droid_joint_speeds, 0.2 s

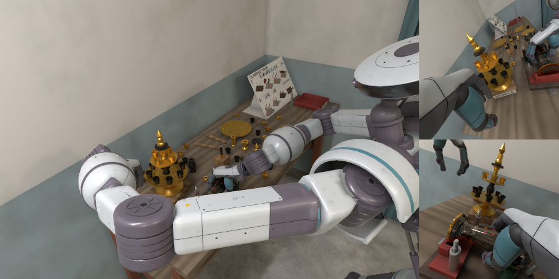R joints 89 21 -90 115 18 -72 93, 616 201 70, 10 30 -95, 97 19 16, 29, tips 21 32 152, 30 83 153, 6 80 154. L joints -42 111 54 84 129 -51 -53, 745 500 203, 0 0 -100, -64 76 0, 43, tips 21 -26 153, 30 -89 155, 5 -90 155. Torso joints 461. Base. Camera -140 765 983, 67 -49 -56, -62 -78 -7

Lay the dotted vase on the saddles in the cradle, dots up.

[-0.03, 0.00, -0.02, -0.03, -0.04, 0.03, 0.00, 0.88, 0.000, 0.000, 0.000, 0.000, 0.000, 0.000, 0.000, 0.000, 0.000, 0.00, 0.00, 0.00, 0.00, 0.00, 0.00, 0.00, 0.64, 0.000, 0.000, 0.000, 0.000, 0.000, 0.000, 0.000, 0.000, 0.000, -0.001, 0.000, 0.000, 0.00]
